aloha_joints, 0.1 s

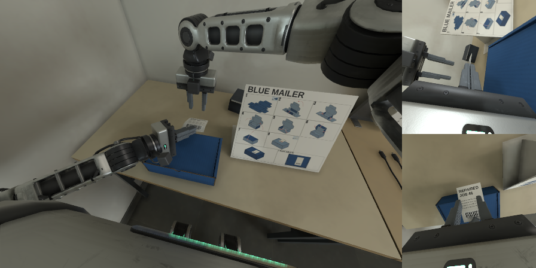R joints 103 -11 -108 58 112 -80 66, 471 102 987, 0 0 -100, -2 -100 0, 34. L joints -8 53 -29 135 8 -16 -50, 388 103 952, 73 -66 -19, -25 1 -97, 0. Torso joints 425. Base. Head 12 52. Camera 115 16 1292, 61 13 -78, 20 -98 0
[-0.138, 0.927, -0.510, 2.349, 0.137, -0.286, -0.865, 0.00, 1.800, -0.185, -1.884, 1.020, 1.953, -1.395, 1.152, 0.31, 0.425, 0.000, 0.000, 0.000, 0.205, 0.901]

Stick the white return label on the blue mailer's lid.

[-0.149, 0.928, -0.503, 2.356, 0.132, -0.286, -0.865, 0.00, 1.806, -0.180, -1.883, 1.037, 1.952, -1.392, 1.163, 0.31, 0.425, -0.025, 0.000, 0.000, 0.206, 0.898]
